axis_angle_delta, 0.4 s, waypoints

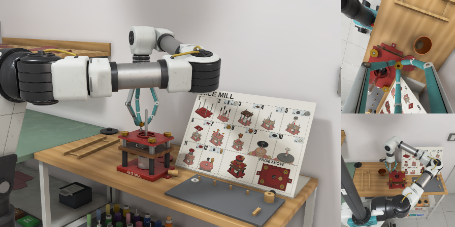R 469 -179 155, 0 0 -100, 99 -17 0, 19, tips 0 -14 198, 14 8 199, -15 9 199. Base. Camera -531 -906 471, 83 50 -22, 52 -85 2

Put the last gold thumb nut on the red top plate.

position: 0.0 0.0 -1.1; rotation: -0.20 -0.81 -0.54 0.4; gripper: 0.5; thumb: 0.0 1.4 -0.4; index: -2.1 -1.0 -0.8; middle: 2.3 -1.2 -0.9
base: 0.0 0.0 0.0
